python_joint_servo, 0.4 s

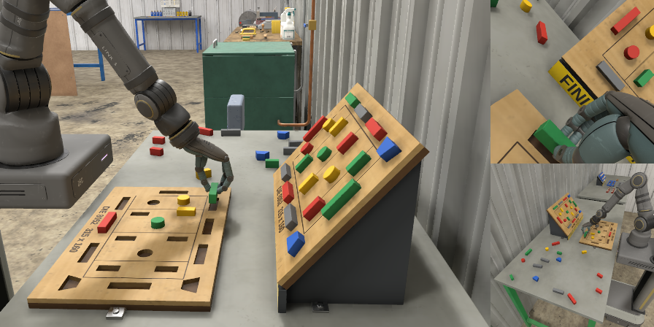R joints 43 23 33 131 20 -7 -37, 460 -44 56, 0 0 -100, 100 1 0, 10, tips 13 28 104, 18 51 105, 4 51 105. Torso joints 593. Base. Camera 564 -933 433, -4 94 -34, 100 4 -1
arm.servo_j([0.755, 0.404, 0.582, 2.290, 0.348, -0.121, -0.653])
arm.gripper.move(0.010)
arm.move_thumb(0.013, 0.028, 0.104)
arm.move_index(0.018, 0.051, 0.105)
arm.move_middle(0.004, 0.051, 0.105)
torso.move(0.593)
base.move(0.000, 0.000, 0.000)

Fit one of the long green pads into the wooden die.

arm.servo_j([0.744, 0.436, 0.563, 2.285, 0.349, -0.152, -0.654])
arm.gripper.move(0.000)
arm.move_thumb(0.014, 0.042, 0.099)
arm.move_index(0.017, 0.041, 0.102)
arm.move_middle(0.004, 0.046, 0.103)
